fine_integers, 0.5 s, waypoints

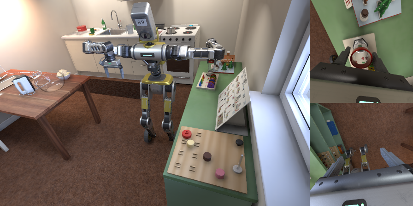R 373 -155 306, 0 0 -100, 0 -100 0, 110. L -289 470 146, -16 9 -98, 50 86 0, 64. Base. Camera 1291 518 831, -74 -32 -59, -32 94 -10
37270,-15470,30581,-31403,3,17,11000,-28901,46970,14627,-7750,-28601,-670,6396,0,0,0

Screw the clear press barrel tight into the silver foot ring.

37262,-15473,30581,-31408,6,11,11000,-28959,47066,14775,-8179,-30280,28,6396,5,-1,0
